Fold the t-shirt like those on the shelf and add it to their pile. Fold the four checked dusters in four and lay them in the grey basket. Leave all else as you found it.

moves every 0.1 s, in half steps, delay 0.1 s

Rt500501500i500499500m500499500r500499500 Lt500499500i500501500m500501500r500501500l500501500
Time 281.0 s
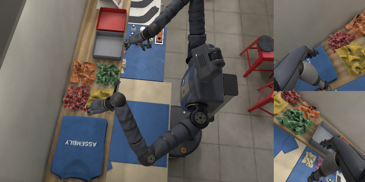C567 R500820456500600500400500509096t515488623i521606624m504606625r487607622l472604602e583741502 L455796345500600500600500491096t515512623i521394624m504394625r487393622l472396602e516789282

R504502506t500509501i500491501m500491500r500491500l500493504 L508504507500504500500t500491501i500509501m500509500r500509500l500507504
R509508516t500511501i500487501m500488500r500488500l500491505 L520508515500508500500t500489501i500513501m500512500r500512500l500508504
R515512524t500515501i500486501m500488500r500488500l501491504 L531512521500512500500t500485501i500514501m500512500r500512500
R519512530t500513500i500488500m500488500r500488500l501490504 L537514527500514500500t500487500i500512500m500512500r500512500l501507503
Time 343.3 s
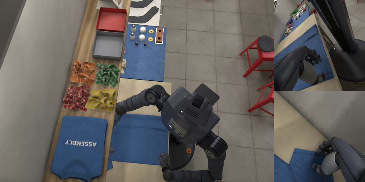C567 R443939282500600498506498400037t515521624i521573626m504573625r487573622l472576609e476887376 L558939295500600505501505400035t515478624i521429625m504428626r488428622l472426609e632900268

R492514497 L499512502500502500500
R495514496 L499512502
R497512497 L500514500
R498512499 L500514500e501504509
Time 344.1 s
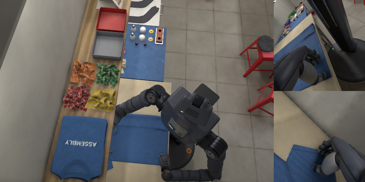C567 R440945281500600498508498400037t515521624i521573626m504573625r487573622l472576609e476888372 L558945295500600505499505400035t515478624i521429625m504428626r488428622l472426609e631901269

hold
R500502500
hold
Lt499500501
Ri500499500r500497500l500497500 Lt499498501i500502501m500502500r500502500l500502500
R499502502t500507499i500495499m500499500r500494500l500494500 L501504503t500493499i500503500m500503499r500506500l500506500
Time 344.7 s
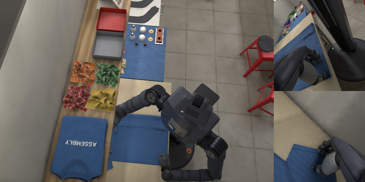C567 R440945281500600498508498400037t515521624i521573626m504573625r487573622l472576609e476888372 L558945295500600505499505400035t515478624i521429625m504428626r488428622l472426609e631901269

Rt501514497i500492498m500497499 L501504504t501484496i500508498m500505498r500506500l500507500
R499502504t502521495i499489498m500494499l500496500 L500504506t502477494i500512497m500508498r500506500l500506500
R499502504t502518495i499491498m500494499r500497500l501497500 Lt502483495m500506499
R501500504t501512497i500493499m500495499r500497500l501497500 L501500504t501490497m500505500r500503500l500503500
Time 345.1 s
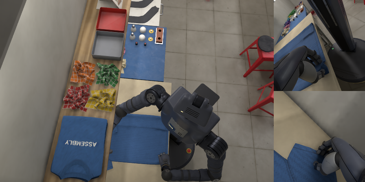C567 R440946281500600498508498400020t516532622i521565624m504570624r487568622l472570609e476888372 L558946296500600505499505400015t516464622i521436624m504434624r488434622l472432609e631901269

R500500506t500507499i500494499m500495500r500496500l500496500 L501500504t500495498i500505499m500504499r500504500l500504500
Rt500505499i500495499r500496500l500496500 L501500504t500495499l500504500
R499500504t500504499i500495499m500496500r500496500l500496500 L501500504t500495499i500505499m500504499r500504500l500503500
R501500504t500505499i500495499m500496500r500496500l500496500 L501500504t500494499i500505499l500502500
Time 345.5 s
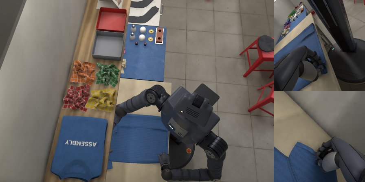C567 R440946282500600498508498400002t517544619i521558623m504564624r487564622l472566609e476888373 L558946296500600505499505400002t517457620i521441623m504439623r488438622l472437609e631901270

R500500506i500495499m500496499r500496500l500496500 L501500504t500494498i500506499m500504500r500503500l500502500
Rt500506498i500494498r500496500l500496500 L500500506t500493498i500507499l500503500
R501500504t501506498i500493498m500497499l500497500 L500500506t500492497i500508498m500504500r500502500
R500500506t501506498r500497500l500498500 L500500506r500502500l500503500
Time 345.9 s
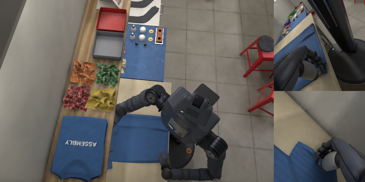C567 R440946283500600498508498400000t516545620i521557624m504559623r487559622l472561609e476888374 L558946298500600505499505400000t517456621i521441624m504441624r488442622l472439609e631901270

R500500506t501506498i499493498m500498500l500498500 L500500506t500490496i499509497m500504499r500503500
R500500506t501506498i499493498m500498500 L501500504m500504499l500502500
Rt501507498i499492498r500498499l500498500
R499502502t501507497m500498500 Lm500504499l500501500
